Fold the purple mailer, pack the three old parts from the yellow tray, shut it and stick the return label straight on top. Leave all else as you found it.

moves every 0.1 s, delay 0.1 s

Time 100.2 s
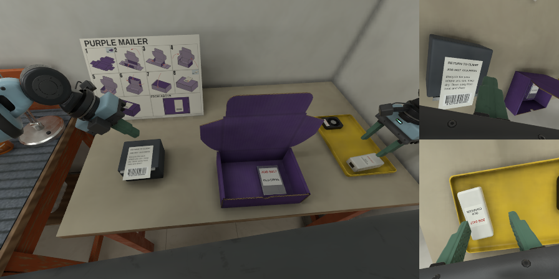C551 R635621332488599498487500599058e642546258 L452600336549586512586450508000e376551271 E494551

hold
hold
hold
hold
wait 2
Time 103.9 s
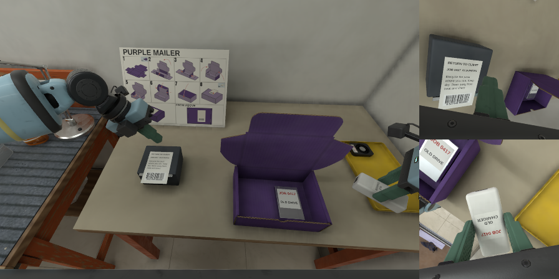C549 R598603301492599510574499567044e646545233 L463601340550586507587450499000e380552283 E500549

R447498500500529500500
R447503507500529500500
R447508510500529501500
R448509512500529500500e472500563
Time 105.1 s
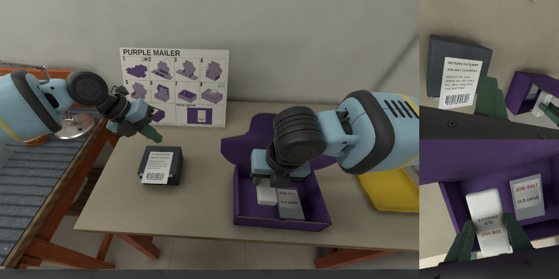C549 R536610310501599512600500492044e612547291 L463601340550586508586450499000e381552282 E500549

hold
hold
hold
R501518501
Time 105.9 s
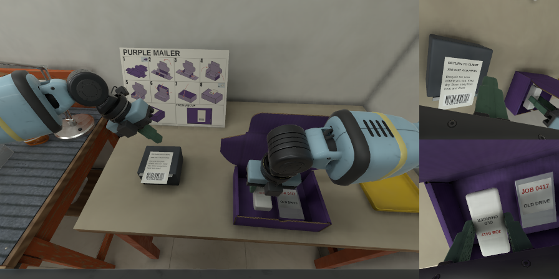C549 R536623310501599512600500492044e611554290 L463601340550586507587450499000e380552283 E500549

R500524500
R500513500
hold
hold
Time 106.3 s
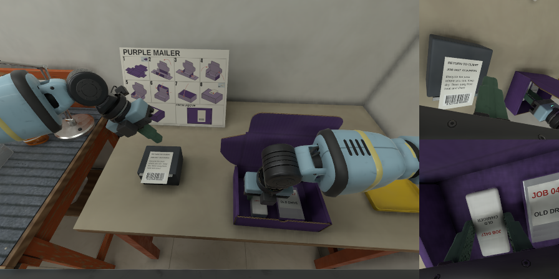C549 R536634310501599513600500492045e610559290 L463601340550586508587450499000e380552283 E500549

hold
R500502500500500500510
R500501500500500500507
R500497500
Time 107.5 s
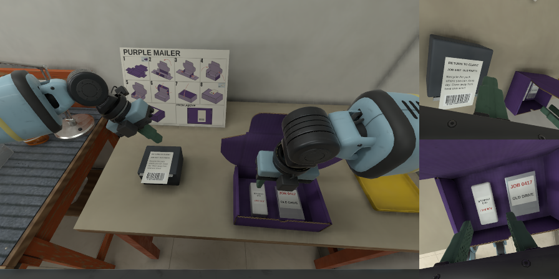C549 R541607306501599513600500492052e615546288 L463601340550586507586450499000e380552283 E500549

R551497499499500500503
R553500503e536497456
R553501504500499499504
R552501504
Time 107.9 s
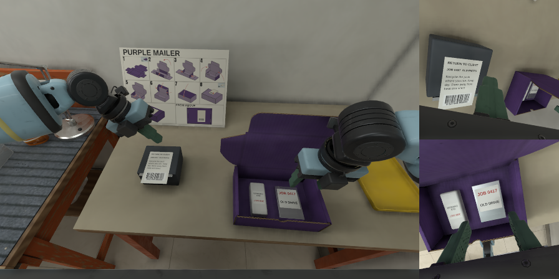C549 R562605306500599512600501493061e631544271 L463601340550586508587450499000e380552283 E500549

R553502504500500500504
R553502506500500500500
R552502507500499500503
R551502509
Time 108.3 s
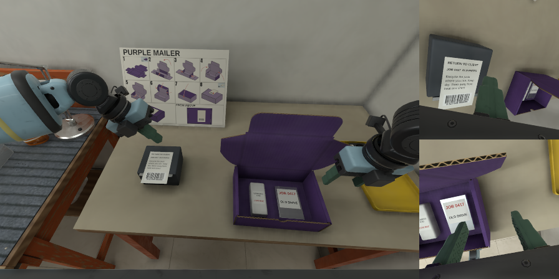C549 R585606309500599512600501494068e642545252 L463601340550586508587450499000e380552283 E500549

R551502512500500500504
R550502516
R548503520500499499504
R544504527
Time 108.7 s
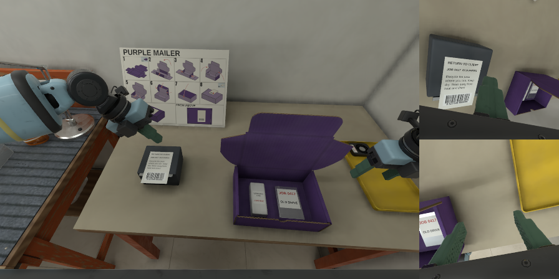C549 R610607316500599512600500495076e645545241 L463601340550586508587450499000e380552283 E500549

R539504534500500500503e496498517
R533504540500500500500e493497526
R529503544501499500504
R524504546
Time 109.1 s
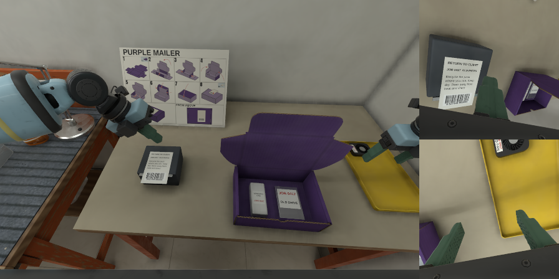C549 R624608330500599512600501496083e643544247 L463601340550586507587450499000e380552282 E500549

R522505548
R522509546
R522513544
R522524536
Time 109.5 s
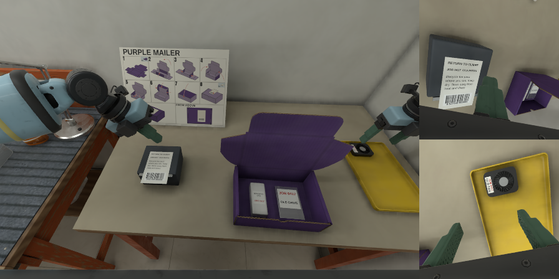C549 R634611349500599512600501496083e636546264 L463601340550586508587450499000e380552282 E500549

R520533526501500499503
R513525514
R504510506
hold
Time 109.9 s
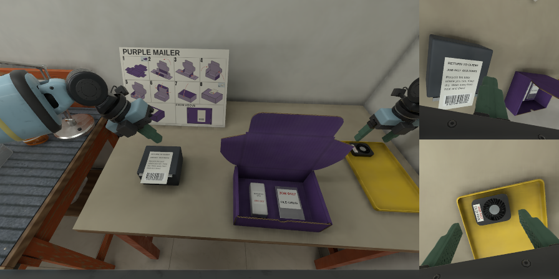C549 R642621358500599512600500496086e626552277 L463601340550586507587450499000e380552282 E500549

hold
hold
hold
R500500500
R500502500
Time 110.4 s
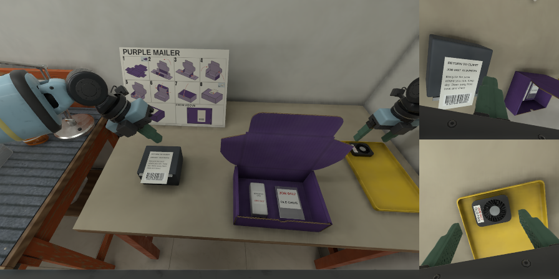C549 R641621359501599513600500496086e626552277 L463601340550586508587450499000e380552282 E500549

R502516501
R504533502
R504537502e484517513
R501530501500500500480e487514510
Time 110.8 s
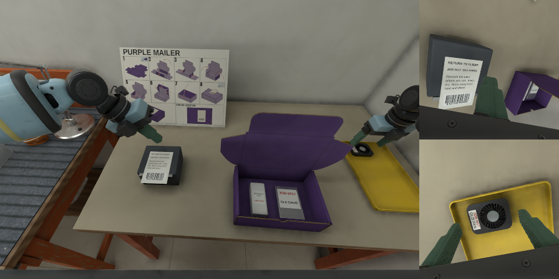C549 R642631359500599512600500496086e623556279 L463601340550586507587450499000e380552283 E500549

R500517501e492508505
R499508500
R499500501
R499500500
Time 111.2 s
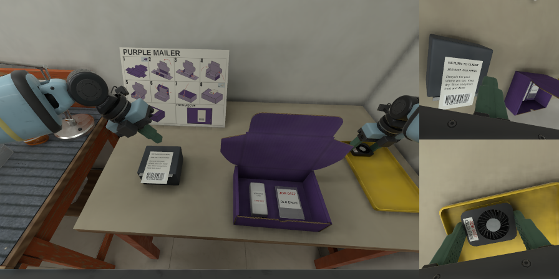C549 R642637360501599512600500496071e620560282 L463601340550586508587450499000e380552283 E500549

R500500500500500500494
hold
hold
R500477499
R499455498500499500500
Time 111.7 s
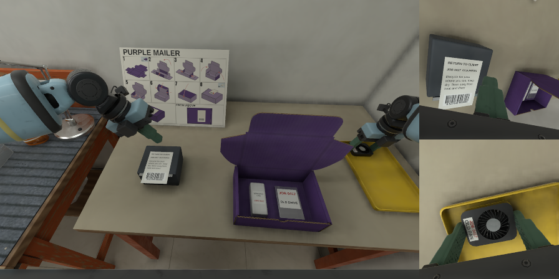C549 R642637359501599512600500496071e620560282 L463601340550586508587450499000e380552283 E500549

R496447491500494500500
R490454482500489501500
R484465471500484501500
R479477462500480500500
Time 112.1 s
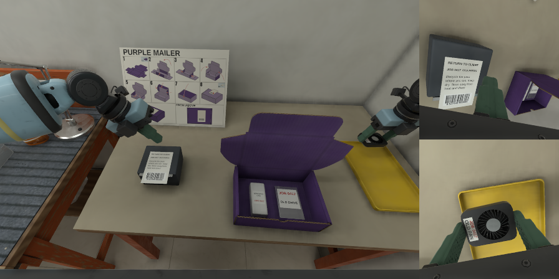C549 R640618356500599513600500505071e630550273 L463601340550586507586450499000e380552283 E500549

R476487457500477500500
R474494454499476501500
R473497453499477501500
R474498452499477500500
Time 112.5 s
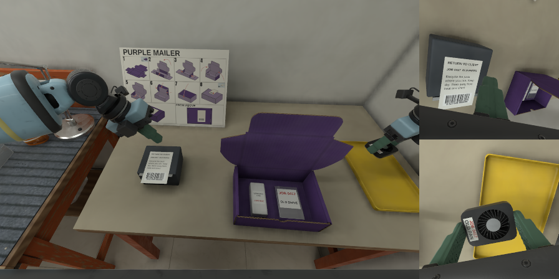C549 R630611338496599512593499536071e640547255 L463601340550586507586450499000e380552283 E500549

R473499452499476500500
R471499453499476501500
R468497456499476501500
R465496459499477501500
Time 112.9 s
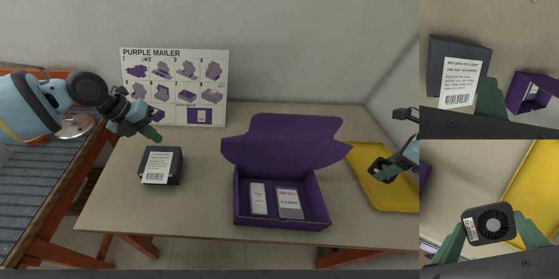C549 R619610318493599510575499566071e645546239 L463601340550586507586450499000e380552283 E500549

R461495462500477501500
R458494466500476501500
R454494471499476500500
R452495478499477500500
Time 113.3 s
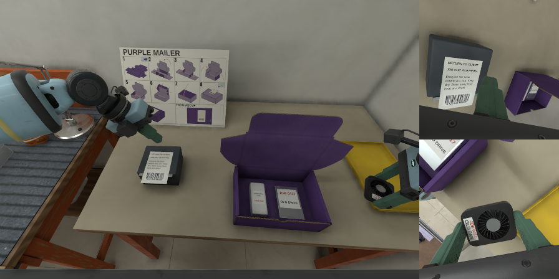C549 R602607301489599507548499587071e647545231 L463601340550586507587450499000e380552283 E500549

R449499489499477500500
R448503499499477501500e491503544
R451509512500483501500e485503553
R454512522500491500500
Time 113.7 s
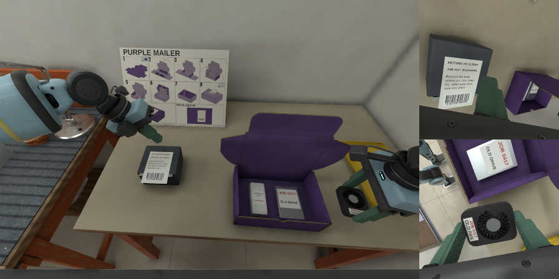C549 R581607295488599502516500599071e644546243 L463601340550586508587450499000e380552283 E500549

R457515527500497500500
R460515529
R475510519
R491504507
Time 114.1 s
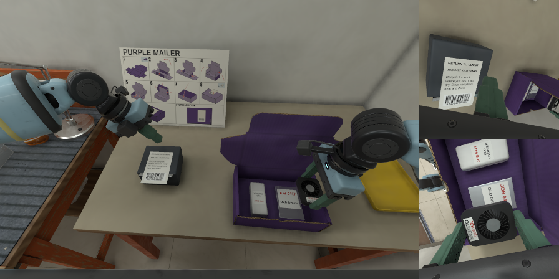C549 R562613306488599501508500600071e635550266 L463601340550586507587450499000e380552283 E500549

hold
hold
hold
hold
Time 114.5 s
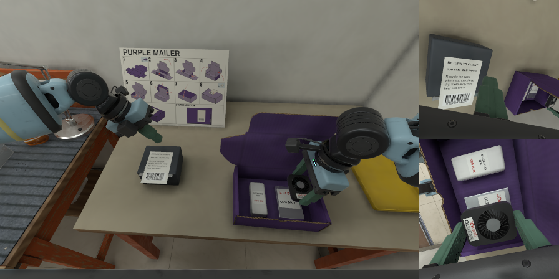C549 R560614308488599501508500600071e633550269 L463601340550586508587450499000e380552283 E500549

R500516500
R500532500
R500538499
R500534500
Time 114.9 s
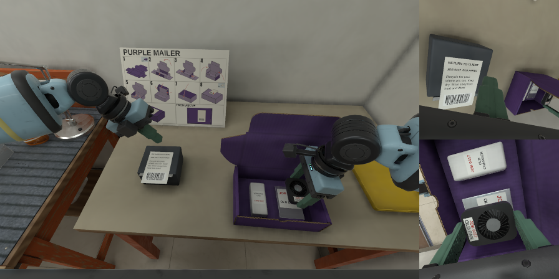C549 R560621308488599501508500600071e632553269 L463601340550586508587450499000e380552283 E500549

R500528500e497508502
R500521500
R500511500
hold
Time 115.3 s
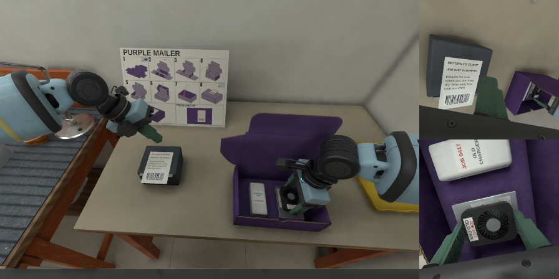C549 R560633308488599501508500600071e631558270 L463601340550586508587450499000e380552283 E500549

hold
R500501500500500500510
R500500500500500500508
R500497500
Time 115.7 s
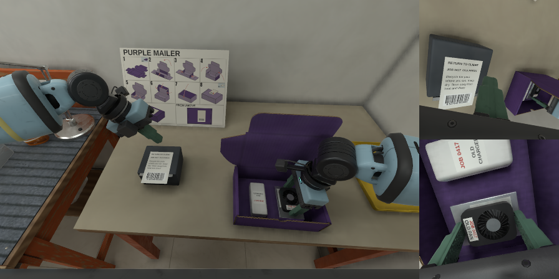C549 R560634308488599501508500600079e631558270 L463602340550586507587450499000e380552283 E500549

R500490499
R500471499
R500453498500501500500
R500447493500508500500
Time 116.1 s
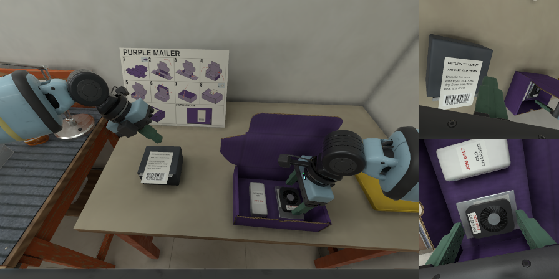C549 R560625308488599501508500600079e632556269 L463601340550586507587450499000e380552283 E500549

R499449487500517500489e509479491
R500449489500523500500e506478493
R501448493499527500476
R502448498499529500500
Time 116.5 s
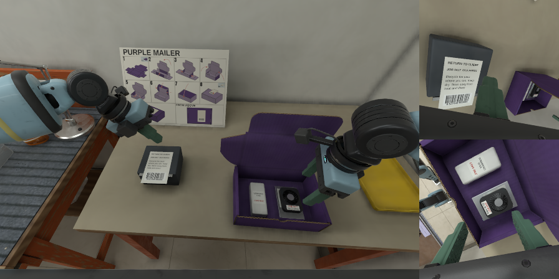C549 R560602304488599505534499594061e635547266 L463601340550586507587450499000e380552283 E500549

R503449501499529500487
R504448501500529500500
R503452501500529500486e497479502
R497474500500529500500e493484507
